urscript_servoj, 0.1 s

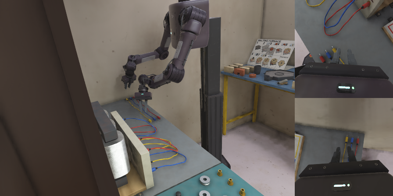R joints 14 27 -29 92 -55 -90 140, 488 -256 966, 26 -43 -87, -86 -52 0, 22. L joints 27 12 -84 76 68 -103 77, 402 100 905, 17 48 -86, 94 -33 0, 22. Torso joints 941. Base. Camera 451 1294 1485, -7 -92 -38, -98 12 -12
servoj([0.2512, 0.4668, -0.4975, 1.6113, -0.9633, -1.5642, 2.4393]) # right
rq_move(203) # right
servoj([0.4701, 0.2057, -1.4718, 1.3278, 1.1934, -1.7983, 1.3408]) # left
rq_move(203) # left
set_torso([0.941])
set_base([0.000, 0.000, 0.0000])

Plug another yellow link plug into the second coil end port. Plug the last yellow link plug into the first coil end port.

servoj([0.2957, 0.5093, -0.5663, 1.5245, -0.8905, -1.4978, 2.4801]) # right
servoj([0.4300, 0.1629, -1.4007, 1.2539, 1.1662, -1.8098, 1.4561]) # left
set_base([0.000, 0.000, -0.0003])
